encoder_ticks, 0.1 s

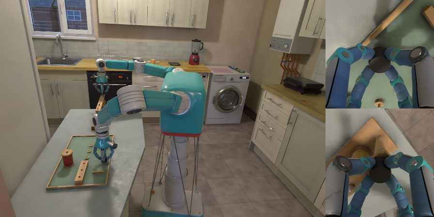R joints 91 39 -72 49 93 -95 -169, 615 -245 167, 0 0 -100, -95 -30 0, 23, tips 0 -17 122, 18 0 122, 0 19 122, -18 0 122. L joints 104 82 -126 118 -85 53 150, 385 382 38, 1 1 -100, -23 97 0, 23, tips 0 18 122, 18 0 122, 0 -18 122, -18 0 122. Torso joints 427. Base. Camera 38 1229 703, 7 -92 -39, -99 -9 5
3083,2488,1229,2602,3107,972,127,23,0,-17,122,18,0,122,0,19,122,-18,0,122,3233,2980,615,3389,1082,2646,3758,23,0,18,122,18,0,122,0,-18,122,-18,0,122,427,0,0,2048

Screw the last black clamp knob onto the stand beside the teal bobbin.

3081,2486,1228,2600,3108,974,127,8,0,-2,114,-1,-2,112,3,-2,111,1,-2,112,3271,2990,637,3400,1111,2689,3765,8,0,5,115,-3,0,111,0,3,111,3,0,111,427,0,0,2048
